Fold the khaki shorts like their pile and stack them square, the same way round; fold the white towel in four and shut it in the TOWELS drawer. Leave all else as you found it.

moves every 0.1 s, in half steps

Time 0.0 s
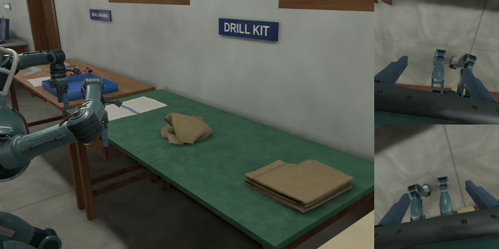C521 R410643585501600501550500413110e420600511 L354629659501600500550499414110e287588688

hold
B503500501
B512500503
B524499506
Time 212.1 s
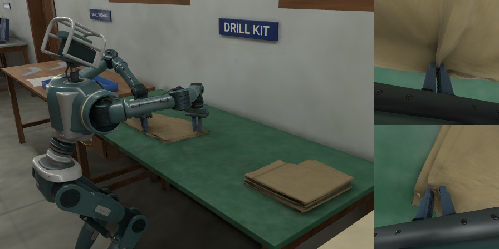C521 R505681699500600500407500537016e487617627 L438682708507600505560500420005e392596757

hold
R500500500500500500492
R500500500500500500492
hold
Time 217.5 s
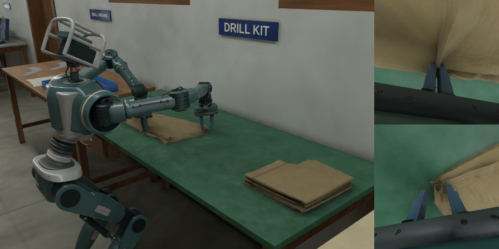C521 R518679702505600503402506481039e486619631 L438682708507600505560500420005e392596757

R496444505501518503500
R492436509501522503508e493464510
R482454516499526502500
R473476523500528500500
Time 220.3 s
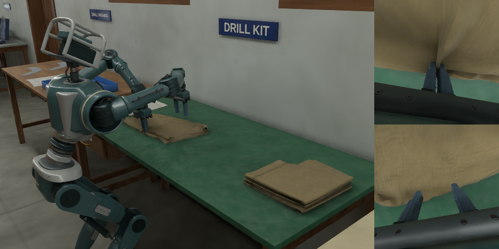C521 R484668730504600503436500577058e475610654 L438682708507600505560500420005e392596757

R473508523500518500500
R480506516502514501500
R492504508
R497502503500502500500
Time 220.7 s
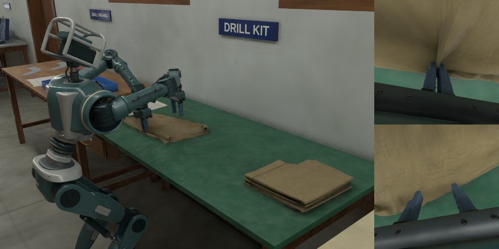C521 R480669734504600503444500583058e473611657 L438682708507600505560500420005e392596757

hold
hold
R501508498
R501516498
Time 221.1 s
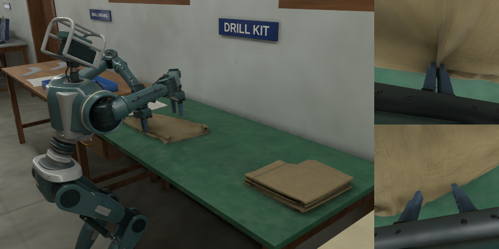C521 R480670734505600503445500583058e473611658 L438682708507600505560500420005e392596757

R499526497
R497532497
R495536496
R495534496
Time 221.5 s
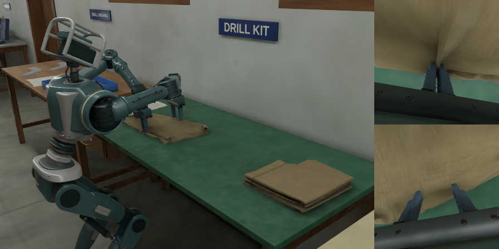C521 R479676733504600503445500583058e474614657 L438682708507600505560500420005e392596757

R496528498
R498518499
R500510500
hold
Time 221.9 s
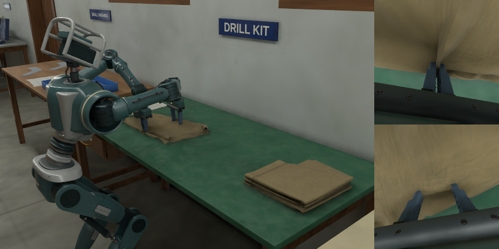C521 R479681733505600503444500583058e474616657 L438682708507600505560500420005e392596757

R500500500
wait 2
R500504500
R500508500
R500510500
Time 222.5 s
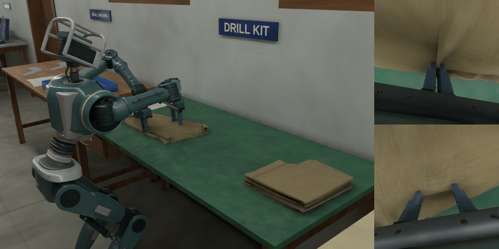C521 R479682733504600503444500583058e474617657 L438682708507600505560500420005e392596757

R500508500
R500508500
R500510500
hold
R500510500499498502495
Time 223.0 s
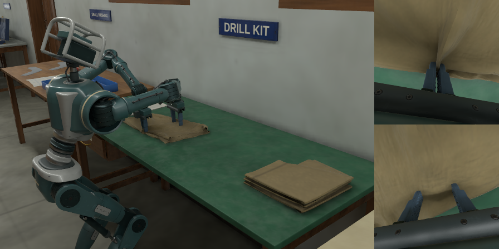C521 R479682733504600503444500583059e474617657 L438682708507600505560500420005e392596757

hold
R501508498500500500500
hold
R500510500500500500493
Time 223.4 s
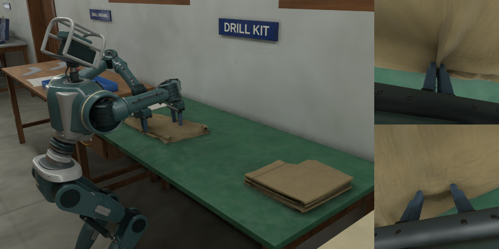C521 R479682733504600503444500583050e474617657 L438682708507600505560500420005e392596757

hold
hold
hold
R501508498500500500493
hold
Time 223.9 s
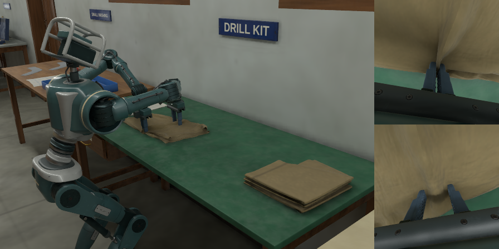C521 R479682733504600503444500583042e474617657 L438682708507600505560500420005e392596757

R500510500499500502493
hold
R500510500500500500493
hold
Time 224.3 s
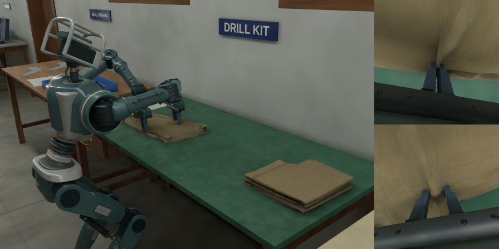C521 R479682733504600503444499583031e474617657 L438682708507600505560500420005e392596757

R501508498498500499493
hold
R500510500500500500493
hold
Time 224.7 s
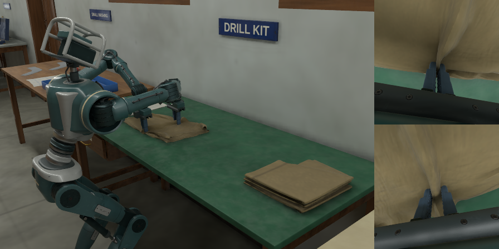C521 R479682733504600503444500583018e474617657 L438682708507600505560500420005e392596757

R501510498500500500492
hold
R501510498497500501493
hold
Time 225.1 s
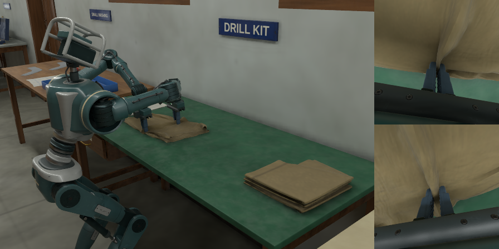C521 R479682733504600503444499583012e474617657 L438682708507600505560500420005e392596757

R501510498498500499494
R501510498500500500494
R501510498500500500494
hold
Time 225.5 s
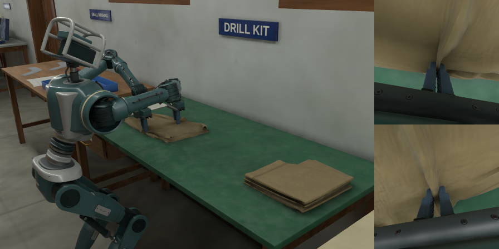C521 R479682733504600504444499583012e474617657 L438682708507600505560500420005e392596757

hold
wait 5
R501502498 L500494500
R501494498 L500486500
R501484498498498499500 L500476500
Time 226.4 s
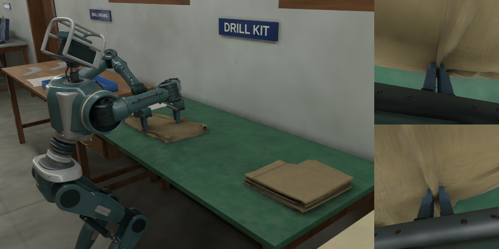C521 R479682733504600504444499583012e474617657 L438681708507600505560500420005e391596757

R500472500 L501470498
R499466502 L501466498
R499466502501500498500 L501466498
R499466502501498498500 L502466501
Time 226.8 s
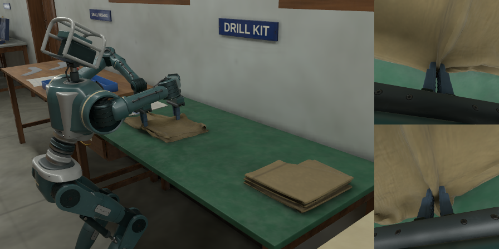C521 R479676733505600503444500583012e474613657 L438675707507600505560500420005e390593757

R500466500 L502466501e491480496
R502466501501498498500 L500466500
R501466503 L501468498
R499466502503500499500 L501468498
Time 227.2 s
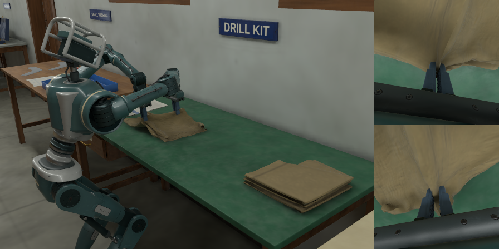C521 R479668733506600504442500582011e473610657 L438667707507600505560500420005e387589757

R499466502503500499500 L501466498
R499468502503498499500 L502466496
R499468502503498499500 L501468498
R502466501 L501468498
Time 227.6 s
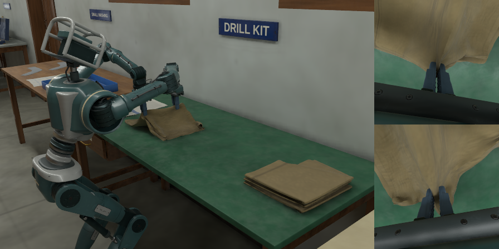C521 R478661734506600505442499581011e473606656 L438660707507600505560500420005e386587757

R501466503501500498500 L501466498
R499466502503498497500 L501466498
R499466502 L501466498
R500466500503498499500 L501468498e493482491
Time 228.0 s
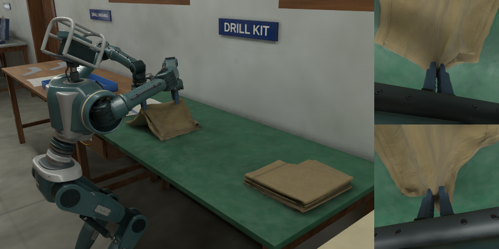C521 R478653734508599507441499581011e472603655 L439652706507600505560500420005e384584756

R499466502 L501468498
R499466502501500498500 L501466498
R499468502502500496500 L501466498
R499474502 L501474498
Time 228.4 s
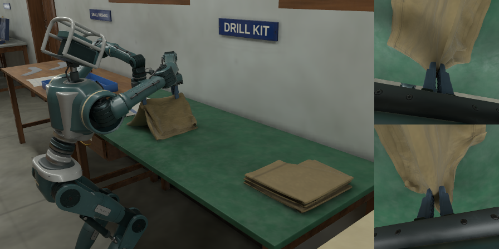C521 R478645734509599509440499580011e471599655 L439644706507600505560500420005e383581755

R500482500503498499500 L501482498
R500492500 L500490500
R502496501500500500500 L500496500
hold
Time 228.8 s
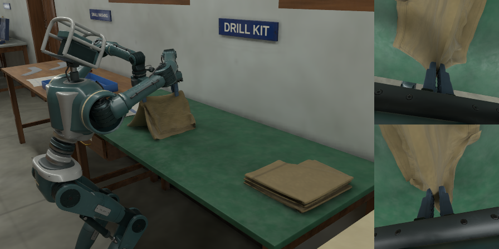C521 R478643734510599510440498580011e471598655 L439642706507600505560500420005e382580754

hold
hold
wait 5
R500494500 L500494500
R500484500e500482500 L500484500e501482498
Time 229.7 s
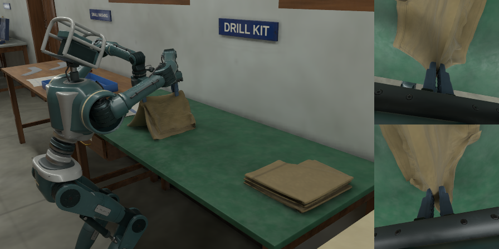C521 R478643735510599509440498580011e470598655 L439642706507600505560500420005e382580754

R500470500e501468498 L500470500e501466498
R498460499e501458498 L498460499e501458498
R500454500e498456499 L498452499e501456498
R500446500e497452501 L500446500e499454497
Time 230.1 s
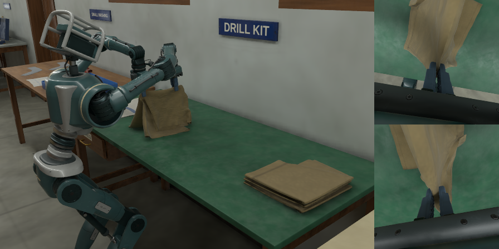C521 R478636735510599509440498580011e470590655 L439635706507600505560500420005e382572754

R500448500e497454501 L500448500e499456497
R500458500e500458500 L500458500e501460498
R500462500e500460500 L500460500e503460499
R500462500e500460500 L500460500e503458499
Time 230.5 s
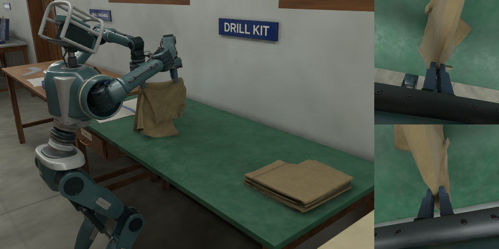C521 R478624735510599509440498580011e470580655 L439623706507600505560500420005e382563754

R500458500e500458500 L500458500e501458498
R500458500e500460500 L500458500e501458498
R500458500e500460500 L500458500e501458498
R498462499e500460500 L500460500e501460498
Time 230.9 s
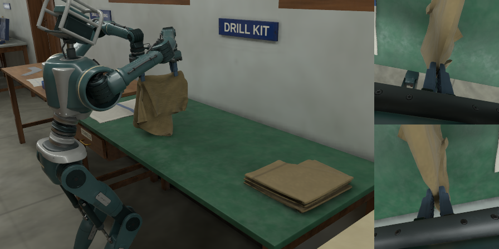C521 R478615735510599509440498580011e470571655 L439614706507600505560500420005e382553754

R498462499e500462500 L500462500e503462499
R500460500e500462500 L498460499e502462501
R500460500e500460500 L498458499e500460500
R500462500e500460500 L500460500e501458498
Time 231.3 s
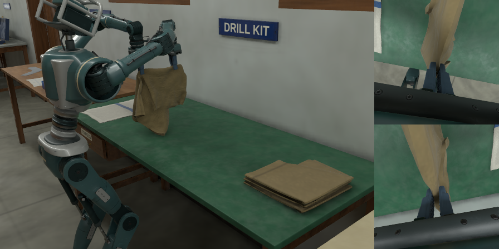C521 R478606735510599509440498580011e470563655 L439605706507600505560500420005e382545754

R500464500e501460498 L500464500e503460499
R500472500e503464499 L500472500e504464500
R500484500e503478499 L500484500e503476499
Le501492498
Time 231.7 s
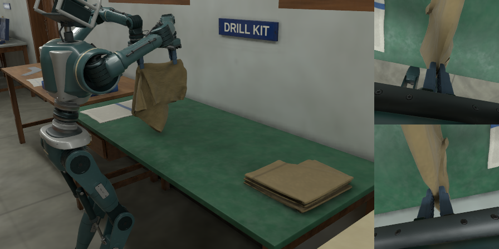C521 R478601735510599509440498580011e470555655 L439600706507600505560500420005e382537754

hold
hold
hold
hold
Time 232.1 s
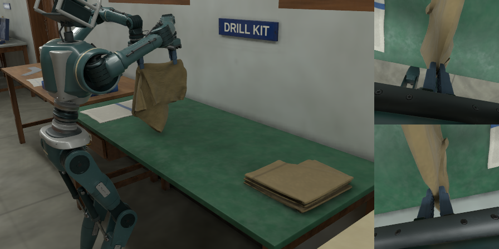C521 R478601735510599509440498580011e470556655 L439600706507600505560500420005e382538754

hold
hold
hold
hold
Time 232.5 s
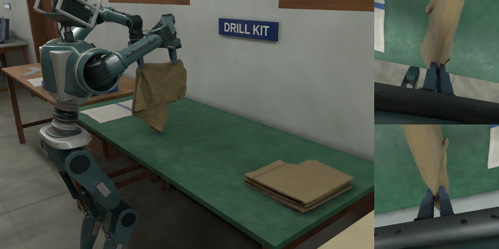C521 R478601735510599509440498580011e470556655 L439600706507600505560500420005e382538754

hold
hold
hold
hold
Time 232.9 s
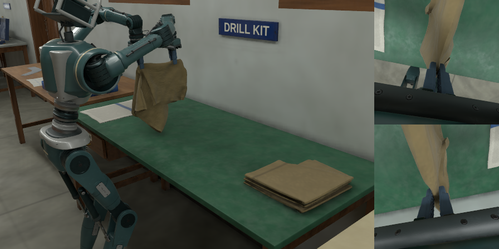C521 R478601735510599509440498580011e470556655 L439600706507600505560500420005e382538754

hold
hold
hold
hold
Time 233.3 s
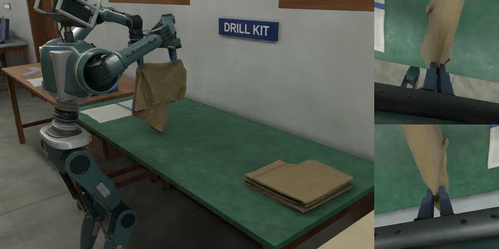C521 R478601735510599509440498580011e470556655 L439600706507600505560500420005e382538754

hold
hold
hold
hold
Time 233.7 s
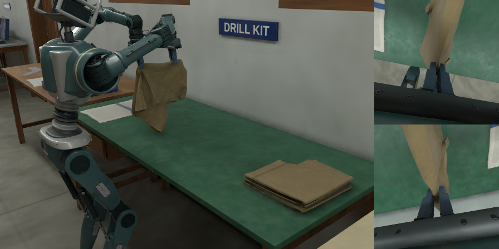C521 R478601735510599509440498580011e470556655 L439600706507600505560500420005e382538754

hold
hold
hold
hold
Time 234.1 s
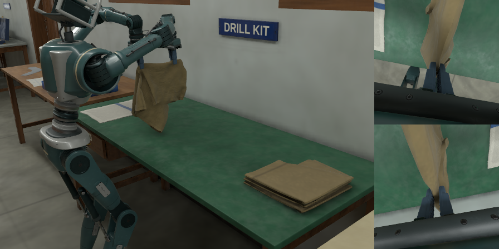C521 R478601735510599509440498580011e470556655 L439600706507600505560500420005e382538754

hold
hold
hold
hold
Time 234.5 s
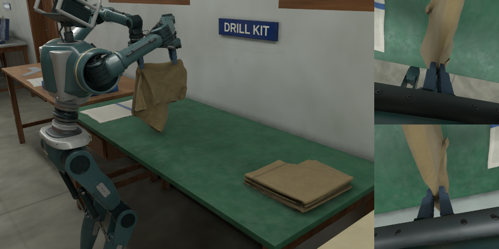C521 R478601735510599509440498580011e470556655 L439600706507600505560500420005e382538754

B500499500
B499496500
B499493500
B499491500
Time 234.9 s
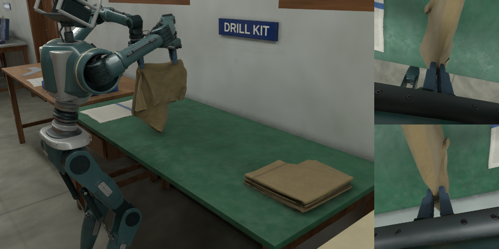C521 R478601734510599509440499580011e471556654 L439600705507600505560500420005e383538753

B498489500
B498487500
B498484500
B497482500
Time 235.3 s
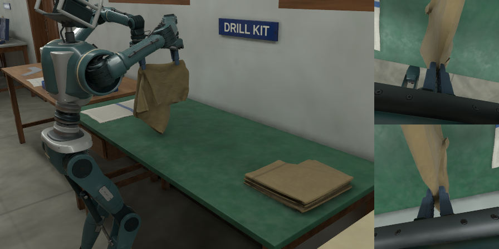C521 R481600728510599509440498580011e474556649 L442599700507600505560500420005e386538748

B496480500
B496478500
B496476500
B496474499
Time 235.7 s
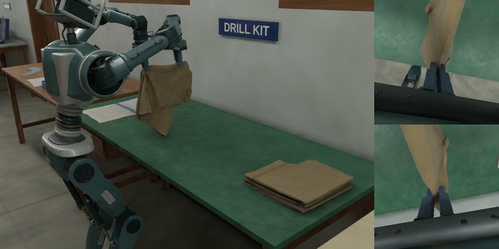C521 R486600720510599509440498580011e478556640 L447600691507600505560500420005e390538739

B496472499
B496470500
B495469500
B495467500
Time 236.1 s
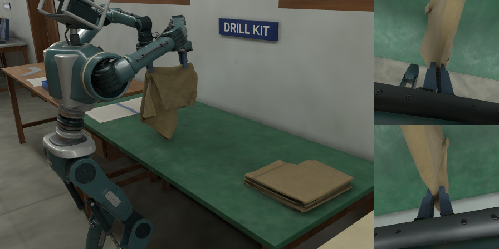C521 R491601710510599509440498580011e484556628 L452600681507600505560500420005e396538727

B495466500
B494464500
B494464500
B494463500
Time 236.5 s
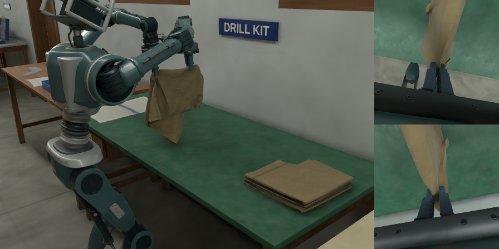C521 R499601694510599509440498580011e492556614 L460600666507600505560500420005e403538714

B494462499
B494461499
B494461500
B494460500
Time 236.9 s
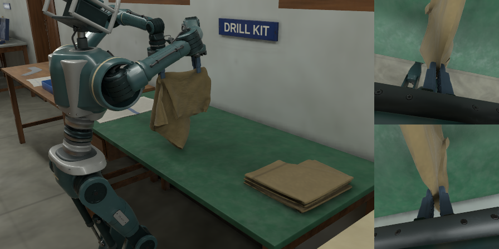C521 R508601679510599509440498580011e500556599 L469600650507600505560500420005e412538698

B493460500
B493460500
B494460500
B494460500
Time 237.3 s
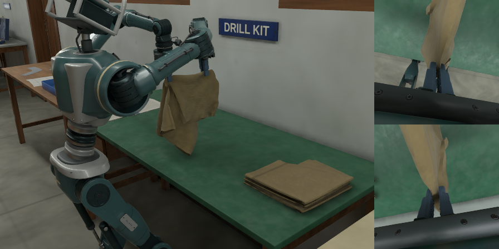C521 R516600663510599509440498580011e508556583 L477599634507600505560500420005e420538683

B494461499
B494462499
B494462500
B494463500
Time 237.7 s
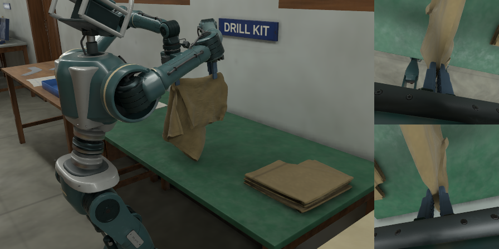C521 R524600647510599509440498580011e516556568 L485600619507600505560500420005e428538667

B494464500
B494465500
B495466500
B495468500
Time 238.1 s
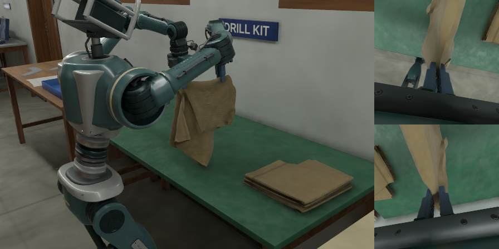C521 R530600635510599509440498580011e523556554 L491600607507600505560500420005e435538653

L500498500 B495470500
B495471499
B496472499
B496474500
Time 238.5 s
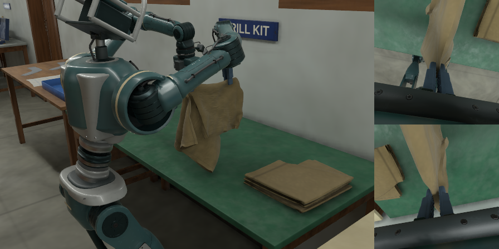C521 R536600623510599509441498580011e529556542 L497599595507600505559500420005e441537642

B496477500
B497479500
B497481500
B497483500
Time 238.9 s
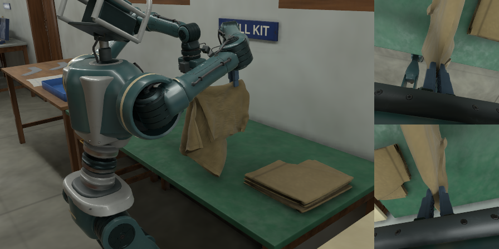C521 R541600614510599509440498580011e534556534 L502599586507600505559500420005e446537633

B498485500
B498487500
B498489500
B499492500
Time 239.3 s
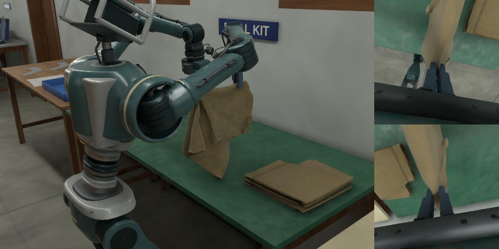C521 R545601608510599509440498580011e536556528 L505599580507600505559500420005e449537628

B499495500
B499497500
hold
hold
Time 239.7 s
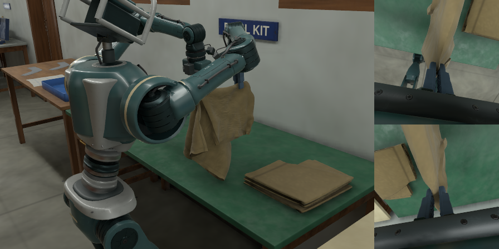C521 R545600606510599509440498580011e537556527 L506599578507600505559500420005e449537626

hold
hold
hold
hold
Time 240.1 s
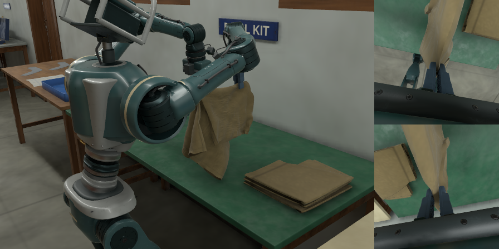C521 R545600606510599509440498580011e537556527 L506599578507600505559500420005e449537626

L500500500
hold
R503500503501500498500 L504500502
R508500506503500497500 L508500506
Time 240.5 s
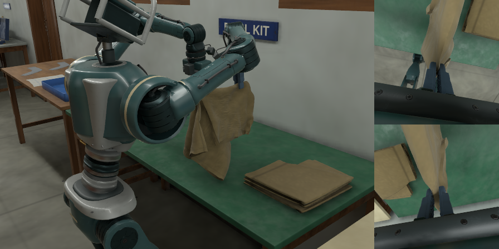C521 R545600607510599509440498580011e537556527 L506600578507600505559500420005e449538626

R515502511506500496500 L514502513
R522504516509500493500 L519502517
R524504519510500491500 L523502518
R524502519510500491500 L524502519
